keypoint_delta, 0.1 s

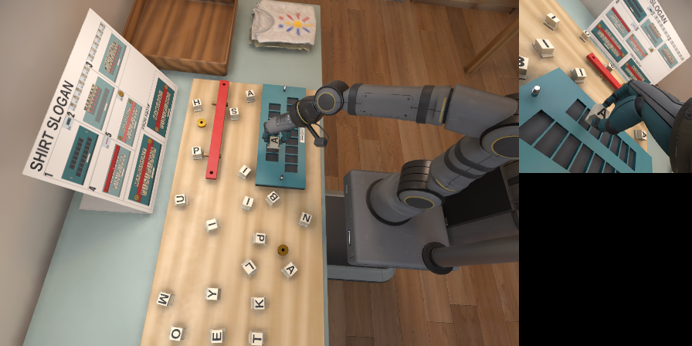R 84 663 364, 0 100 0, -100 0 7, 11, tips 13 22 104, 13 54 105, 6 37 54. Base. Camera 739, 6 93 37, 100 -7 0

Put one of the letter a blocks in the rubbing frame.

R500500499489500502512500500t500507499i500493499m500500500
